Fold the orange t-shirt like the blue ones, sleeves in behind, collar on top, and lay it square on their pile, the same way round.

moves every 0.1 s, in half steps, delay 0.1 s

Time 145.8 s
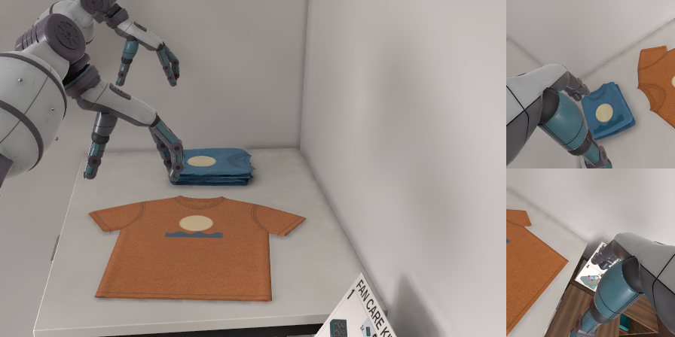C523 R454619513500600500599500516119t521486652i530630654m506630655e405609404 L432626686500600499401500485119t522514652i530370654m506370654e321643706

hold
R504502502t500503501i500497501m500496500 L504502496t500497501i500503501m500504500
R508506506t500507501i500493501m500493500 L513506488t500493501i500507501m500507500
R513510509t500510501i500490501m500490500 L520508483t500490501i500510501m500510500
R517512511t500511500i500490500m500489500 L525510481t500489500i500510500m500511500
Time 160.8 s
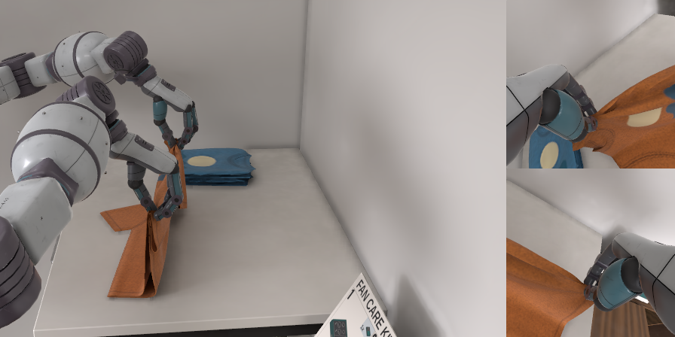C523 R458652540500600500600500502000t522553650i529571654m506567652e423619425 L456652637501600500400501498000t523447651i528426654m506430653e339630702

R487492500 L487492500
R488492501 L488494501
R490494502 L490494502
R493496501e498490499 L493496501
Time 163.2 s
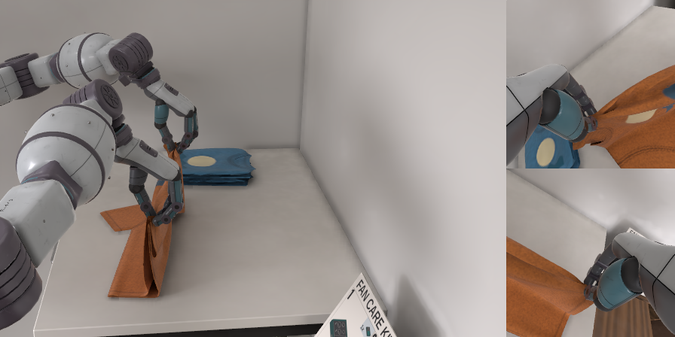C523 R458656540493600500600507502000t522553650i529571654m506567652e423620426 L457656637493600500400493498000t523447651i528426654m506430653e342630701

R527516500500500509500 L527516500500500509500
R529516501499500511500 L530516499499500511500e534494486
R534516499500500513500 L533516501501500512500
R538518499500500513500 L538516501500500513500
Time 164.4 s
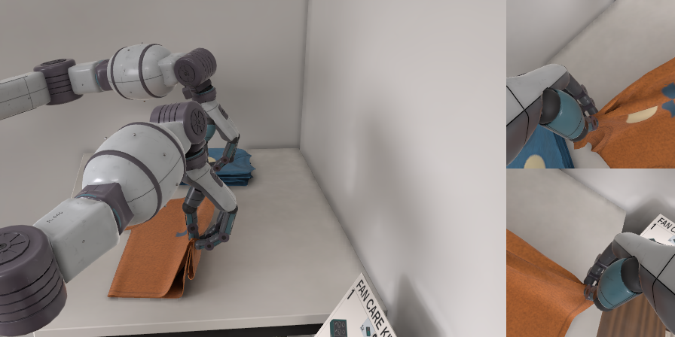C523 R481668540463593500593537502000t522553650i529571654m506567652e429628435 L479668637463593499407463498000t524447651i531427655m506431653e371629687

R545534500499500515500 L545534500501500516500
R545532500499500515500 L547532501501500516500
R545532500499500515500 L545532500501500516500
R543532499499500515500 L543532499502500514500
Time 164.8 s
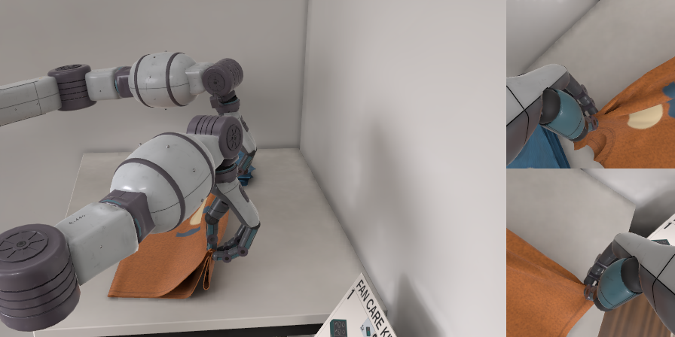C523 R490674540452588499588548502000t522553650i529571654m506567652e432631442 L488675638452588499412452499000t524447651i531427655m507431653e383630677

R542532501500500513500 L543532499501500512500
R540530500501500512500 L540530500501500512500
R538530501500500509500 L538530501501500512500
R537528498500500509500 L536530500502500510500
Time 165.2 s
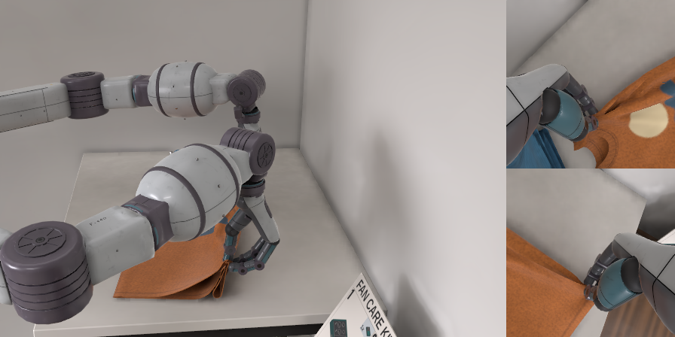C523 R498681541443582499582557502000t522553650i529571654m506567652e434634450 L496681638444583498417444498000t524447651i531427655m507431653e394632666

R534528499500500509500 L536528500501500507500
R531526500499500506500 L533524501501502507500
R529524501500500504500 L531522500
R529518501500500504500 L528520498500500504500
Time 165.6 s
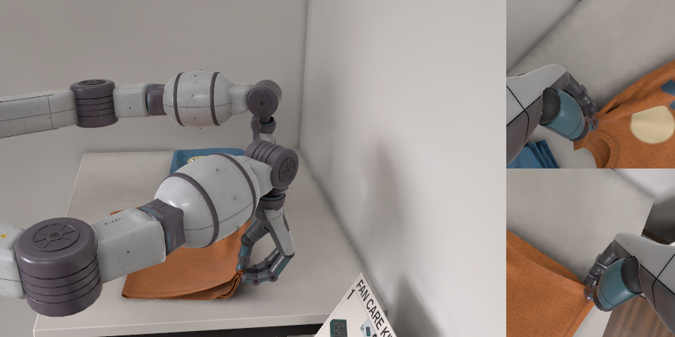C523 R505686541438579499579562502000t522553650i529571654m506567652e436636458 L503686638438579499421438499000t524447651i531427655m507431653e403634654

R527516500 L527516500501500503500
R524512501499500502500 L525512499501500503500
R522512500 L524510501
R521508499 L522510500
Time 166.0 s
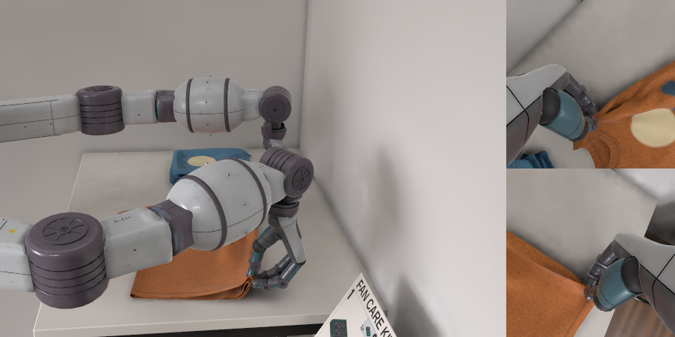C523 R510689541436577499577564502000t522553650i529571654m506567652e438637465 L508689638436577498423436499000t524447651i531427654m507431653e410634642

R518508500500500500500 L520508501502502501500
R518506500 L518508500
R516506499 L516506499
R515506501 L512504499e531492399
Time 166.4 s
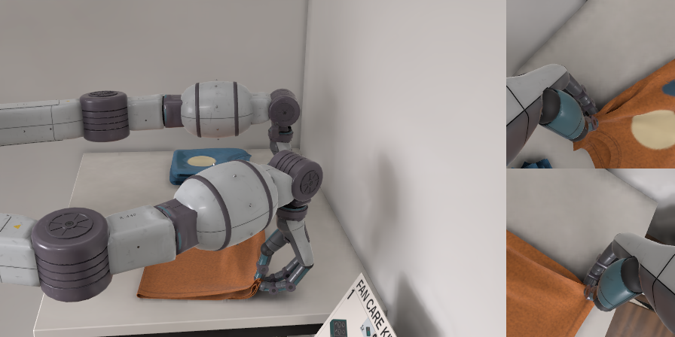C523 R514691541436577499577564502000t522553650i529571654m506567652e438638470 L512691638436577499423436499000t524447651i531427654m507431653e415634629

R513504500 Le525494414
R512502499 L500500496
R507502499
R503500504
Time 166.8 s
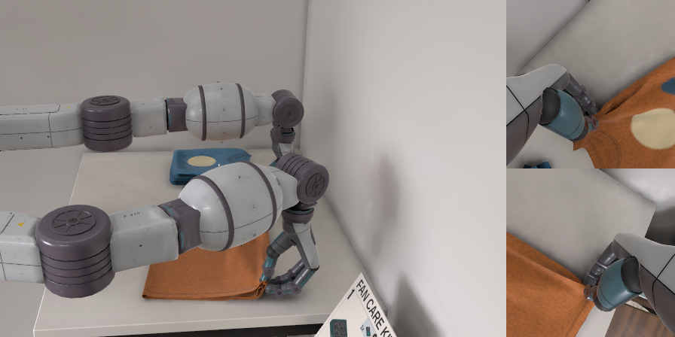C523 R517692541436577499577564502000t522553650i529571654m506567652e439638473 L513691638436577499423436499000t524447651i531427654m507431653e420633613

L499502502
hold
hold
hold
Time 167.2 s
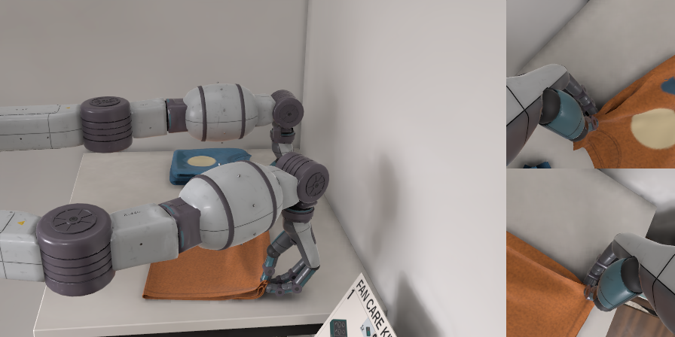C523 R517692541436577499577564502000t522553650i529571654m506567652e439638474 L513691638436577499423436499000t524447651i531427654m507431653e420633611

hold
hold
Rt502520491i500482493 L502500501t501478490i498519492e480502580
R500498500499500497500t501509496i501489496m500500501 L500498500499500497500t499489496i499512496m500502499e467504627
R499498502500500496500t500494501i501500499m500506502 L497498505498498495500t498506501i499502499m499496501
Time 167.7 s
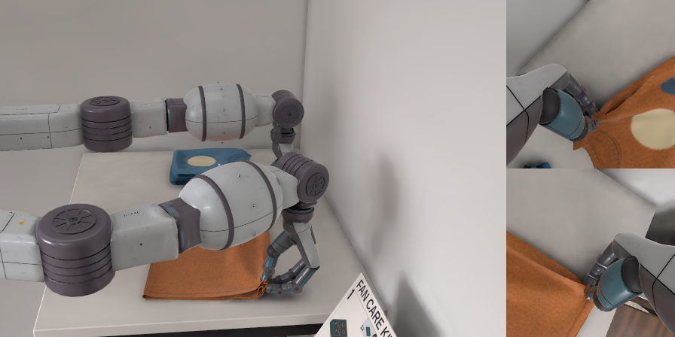C523 R517692541436577499577564502000t522553650i529571654m506567652e439638473 L514691637436577500423436499000t524447651i530427654m507431653e419633616

R501496503500500496500t499490503i501502501m500506503 L500496500498498495500t498510502i500501500m499496502
R502498496500500496500t499485503i500506501m500510502 L500496496498500495500t497515502i500496500m499493502
R504498496500500496500t499490502i500504501m500504501 L503496495499500493500t498509502i500497501m500498501
R503496499501500494500t500493501i500505500m500505500 L502496501499500493500t499506500i500495500m500496500
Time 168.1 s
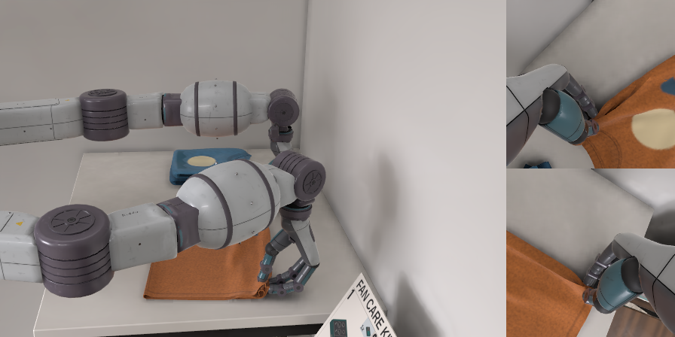C523 R517692541439579498579561502009t522544653i530574655m506574654e438637472 L513691638439579499421439499009t522456653i530427654m506426654e414634632

R501494503500500491500t500499500i500501500m500501500 L503494504500500491500t500501500i500499500m500499500
R502494501501500489500t500497500i500504500m500504500 L504494502500500491500t500503500i500496500m500496500
R503494499501500489500t500499500i500501500m500501500 L503494499498500490500t500501500i500499500m500499500
R505494498500500491500t500496500i500504500m500504500 L503494499498500490500t500504500i500496500m500496500
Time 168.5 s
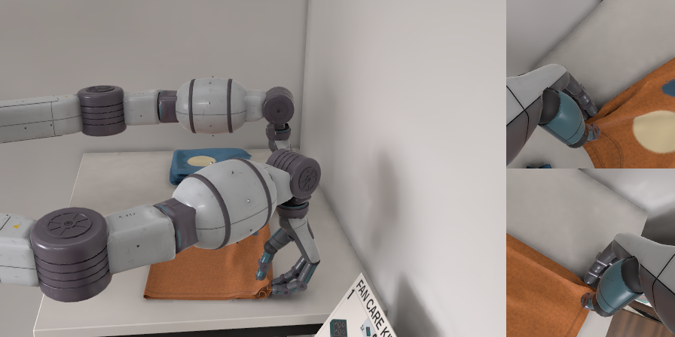C523 R518691541444583499582556502019t521538653i530578655m506578655e438637468 L514690638443582500418443499018t521461653i530423655m506423655e411634640

R507494499500500491500t500499500i500501500m500501500 L504494500501498489500t500501500i500499500m500499500
R505492503501500489500t500496500i500504500m500504500 L506492501499498488500t500504500i500496500m500496500
R504490500500500487500t500499500i500501500m500501500 L508490502500500487500t501501500i500499500m500499500
R507486499499500484500t500496500i500504500m500504500 L508486502499500484500t501504500i500496500m500496500
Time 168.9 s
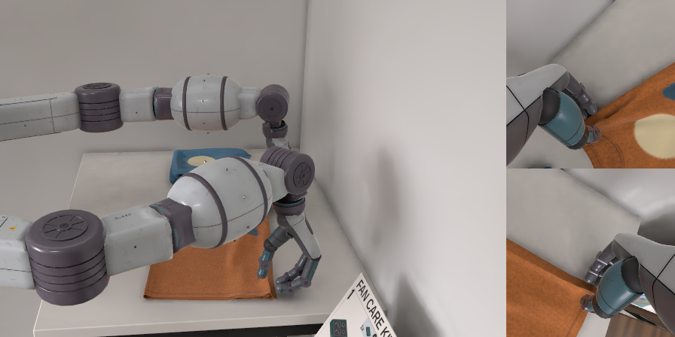C523 R519689541450586499586550502025t521535653i530581655m506581655e438636465 L516689638450587499413450498024t521464653i530420655m506420655e407634646

R507482499500500482500t500499500i500501500m500501500 L507480499501500480500t500501500i500499500m500499500
R504476502502500479500t500496500i500504500m500504500 L502474501500500478500t500504500i500496500m500496500
R500470500501500476500t500499500i500501500m500501500e489480456 L500470500498500477500t500501500i500499500m500499500
R496466498501500476500t500496500i500504500m500504500 L496468500498500477500t500504500i500496500m500496500
